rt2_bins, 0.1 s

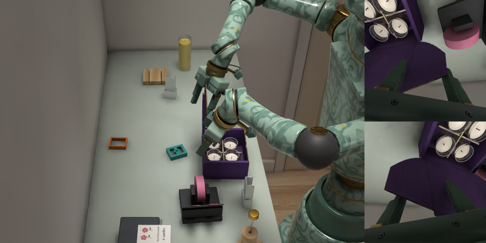R 547 -90 178, 34 21 -92, -50 87 1, 71. L 549 89 177, 34 -22 -91, 53 85 0, 63. Base. Camera 686 1130 1170, -5 -76 -65, -100 6 0

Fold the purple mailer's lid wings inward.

0 127 127 128 128 127 128 124 128 129 128 128 127 127 111 128 128 128
